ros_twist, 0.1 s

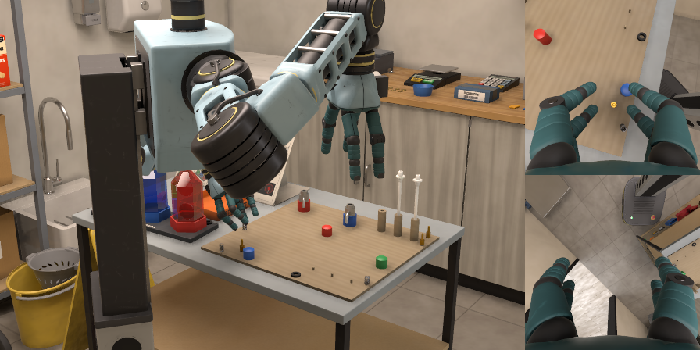R 241 -341 484, 0 0 -100, 0 100 0, 112, tips 19 -66 131, 19 66 131, -19 66 131, -19 -66 131. L 228 367 100, 45 -35 -82, -62 -78 0, 42, tips 18 29 131, 19 -29 131, -19 -29 131, -19 29 131. Base. Camera -156 -1362 839, 23 92 -33, 97 -25 -1

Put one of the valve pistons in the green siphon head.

right_twist: {linear: {x: 0.000, y: 0.000, z: 0.000}, angular: {x: 0.00, y: 0.00, z: 0.00}}
right_gripper: {position: 0.112}
right_thumb: {thumb_x: 0.000, thumb_y: 0.000, thumb_z: 0.000}
right_index: {index_x: 0.000, index_y: 0.000, index_z: 0.000}
right_middle: {middle_x: 0.000, middle_y: 0.000, middle_z: 0.000}
right_ring: {ring_x: 0.000, ring_y: 0.000, ring_z: 0.000}
left_twist: {linear: {x: -0.002, y: -0.006, z: -0.007}, angular: {x: 0.00, y: 0.00, z: 0.00}}
left_gripper: {position: 0.042}
left_thumb: {thumb_x: 0.000, thumb_y: 0.000, thumb_z: 0.000}
left_index: {index_x: 0.000, index_y: 0.000, index_z: 0.000}
left_middle: {middle_x: 0.000, middle_y: 0.000, middle_z: 0.000}
left_ring: {ring_x: 0.000, ring_y: 0.000, ring_z: 0.000}
cmd_vel: {linear: {x: 0.000, y: 0.000}, angular: {z: 0.00}}
